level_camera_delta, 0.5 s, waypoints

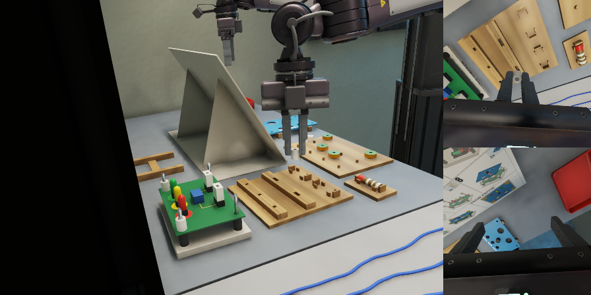R 16 110 1054, 0 100 0, 10 0 99, 110. L 113 223 552, -2 99 -11, 99 0 -16, 14. Base. Camera 322, -3 36 93, 100 9 0

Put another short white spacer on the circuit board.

R499500499 L401495402510472499486 B500500500
